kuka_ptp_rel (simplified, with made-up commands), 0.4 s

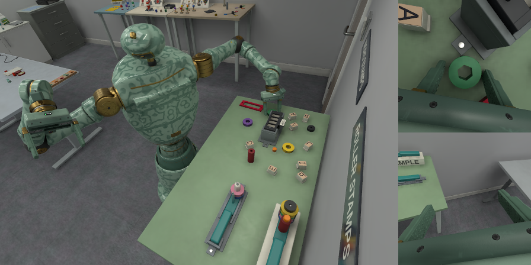R joints 12 77 62 137 -132 118 -33, 377 -403 386, 87 3 -49, 25 -88 40, 110. L joints 106 116 -111 117 -110 68 -41, 322 519 15, 32 -14 -94, -38 -93 1, 65. Torso joints 269. Base. Camera 962 -195 805, -66 27 -70, 48 87 -12

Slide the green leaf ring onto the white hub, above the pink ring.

R: PTP_REL {A1 0.01, A2 0.04, A3 -0.04, A4 0.01, A5 0.01, A6 -0.04, A7 0.06}
L: PTP_REL {A1 -0.21, A2 0.06, A3 0.07, A4 0.49, A5 -0.79, A6 -0.15, A7 0.63}
L: GRIP(52.1)
